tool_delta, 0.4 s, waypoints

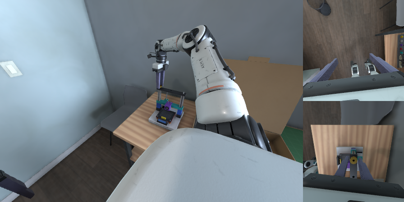R 62 326 676, 0 100 1, 60 -1 80, 38. L -402 398 32, 0 100 0, 50 0 87, 128. Base. Head -60 34. Camera 590, 0 57 82, 100 0 0

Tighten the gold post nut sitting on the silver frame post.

R500500500501500401500 L500500500 B500500500 E501500
